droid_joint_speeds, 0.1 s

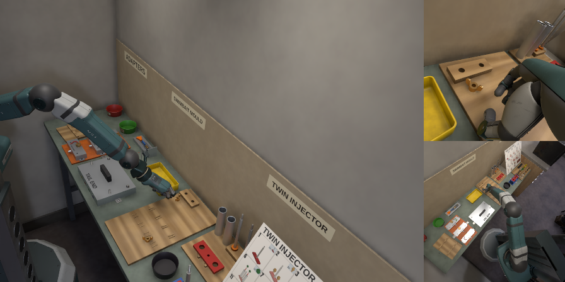R joints 103 59 76 4 28, -72 -710 58, 25 -18 -95, -57 -82 0, 14, tips 17 27 107, 17 68 107, 6 44 75. Torso joints 628. Base. Camera -1110 -605 1069, 80 -21 -57, -18 -98 12

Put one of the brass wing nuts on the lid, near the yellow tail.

[-0.01, 0.18, -0.38, 0.20, 0.00, 0.85, 0.000, 0.000, 0.000, 0.000, 0.000, 0.000, 0.000, 0.000, 0.000, -0.001, 0.000, 0.000, 0.00]
